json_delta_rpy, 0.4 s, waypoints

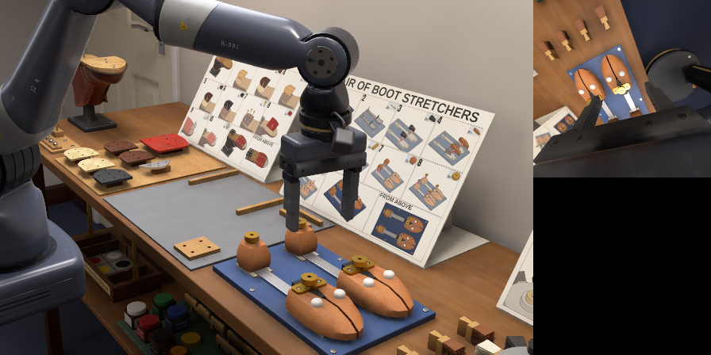R 357 -458 187, 0 0 -100, -98 19 0, 80. Base. Camera -248 -1079 577, 59 72 -36, 78 -63 2

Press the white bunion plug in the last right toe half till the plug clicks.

{"done": true}
